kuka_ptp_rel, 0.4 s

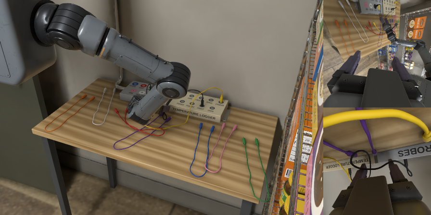R joints 38 55 -104 98 49 -46 -110, 489 -323 50, 86 -13 -50, 16 99 0, 64. L joints 37 64 -24 136 -74 18 138, 350 145 372, 3 -73 -68, -32 -65 69, 94. Torso joints 568. Base. Camera -647 -811 844, 77 33 -54, 39 -92 0

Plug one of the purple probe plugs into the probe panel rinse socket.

R: PTP_REL {A1 -2.52, A2 -4.75, A3 0.81, A4 -6.33, A5 2.06, A6 -1.96, A7 1.71}
R: GRIP(23.9)
